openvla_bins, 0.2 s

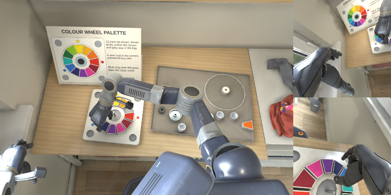R -185 118 1072, 0 41 91, -58 74 -33, 34, tips 15 13 125, 14 81 126, 6 43 68, -10 42 59, -22 41 54. L -376 212 778, 1 42 91, 33 86 -39, 96, tips 15 12 123, 21 -106 124, 4 -106 125, -13 -107 122, -28 -104 102. Base. Camera 1847, 0 -41 -91

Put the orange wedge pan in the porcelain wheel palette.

151 127 127 126 135 136 97 128 128 128 128 129 128 128 128 129 128 127 130 128 127 130 128 128 128 128 128 128 255 128 128 128 128 128 128 128 128 128 128 128 128 128 128 128 128 128 128
